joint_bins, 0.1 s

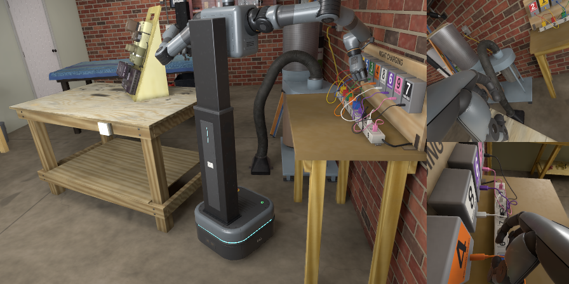R joints 38 95 -61 86 -103 79 3, 445 -573 1055, 43 -29 -85, -89 -26 -37, 12, tips 18 26 108, 26 66 109, 6 44 75, -13 40 67. L joints -50 26 67 127 103 -89 -46, 180 522 1141, 9 -15 -99, -93 34 -13, 11, tips 17 -27 108, 26 -66 109, 6 -43 75, -13 -40 67. Torso joints 838. Base. Camera -1184 -1218 1438, 60 70 -39, 73 -68 -8

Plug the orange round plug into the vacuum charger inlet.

127 130 128 132 128 128 130 49 128 124 128 128 132 128 128 128 128 128 128 128 128 128 128 128 128 128 128 50 128 132 128 128 124 128 128 128 128 128 128 128 128 128 128 128
